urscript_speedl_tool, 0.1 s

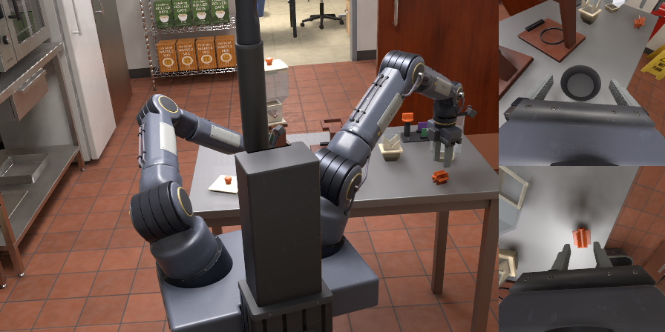R 532 820 1599, 0 100 0, 32 0 -95, 44. L 100 827 1625, 71 55 43, 51 0 -86, 110. Base. Camera 1701, -4 44 90, 100 8 0

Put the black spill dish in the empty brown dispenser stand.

speedl(in_tool([-0.009, -0.007, 0.006, 0.00, 0.00, 0.00]), a=5) # right
rq_move(153) # right
speedl(in_tool([-0.017, -0.012, 0.004, 0.00, 0.00, 0.00]), a=5) # left
rq_move(0) # left
set_base([0.000, 0.000, 0.00])
